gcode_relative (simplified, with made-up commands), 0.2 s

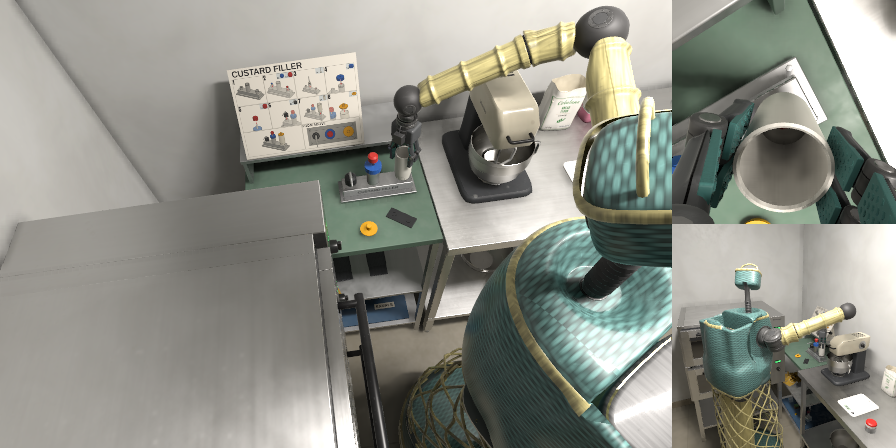R 739 -201 155, 0 0 -100, -96 -28 0, 57. Base. Camera 18 475 1213, 49 -26 -83, -57 -82 -8

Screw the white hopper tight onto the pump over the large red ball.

G91 G1 X0.0 Y0.0 Z0.0 A0.1 B0.0 C-21.2 S51.1
